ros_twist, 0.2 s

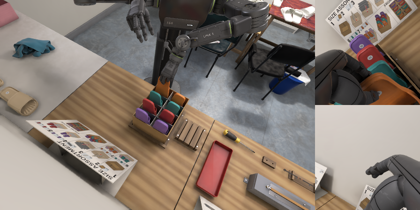R 508 -184 1324, 48 42 -77, 87 -30 38, 81, tips 13 -10 103, 20 85 106, 5 89 105, -8 34 55, -18 33 50. L 469 -86 1043, -2 -1 -100, -87 50 1, 8, tips 12 -29 104, 19 -49 105, 5 -49 105, -8 -36 47, -18 -35 43. Base. Camera 1003 -183 1690, -51 9 -86, -1 99 11

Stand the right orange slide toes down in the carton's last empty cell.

right_twist: {linear: {x: 0.000, y: 0.000, z: 0.000}, angular: {x: 0.00, y: 0.00, z: 0.00}}
right_gripper: {position: 0.081}
right_thumb: {thumb_x: 0.000, thumb_y: 0.000, thumb_z: 0.000}
right_index: {index_x: 0.000, index_y: 0.000, index_z: 0.000}
right_middle: {middle_x: 0.000, middle_y: 0.000, middle_z: 0.000}
right_ring: {ring_x: 0.000, ring_y: 0.000, ring_z: 0.000}
right_little: {little_x: 0.000, little_y: 0.000, little_z: 0.000}
left_twist: {linear: {x: 0.000, y: -0.011, z: -0.123}, angular: {x: 0.13, y: -0.05, z: 0.00}}
left_gripper: {position: 0.000}
left_thumb: {thumb_x: 0.000, thumb_y: 0.000, thumb_z: 0.000}
left_index: {index_x: 0.000, index_y: 0.000, index_z: 0.000}
left_middle: {middle_x: 0.000, middle_y: 0.000, middle_z: 0.000}
left_ring: {ring_x: 0.000, ring_y: 0.000, ring_z: 0.000}
left_little: {little_x: 0.000, little_y: 0.000, little_z: 0.000}
cmd_vel: {linear: {x: 0.000, y: 0.000}, angular: {z: 0.00}}
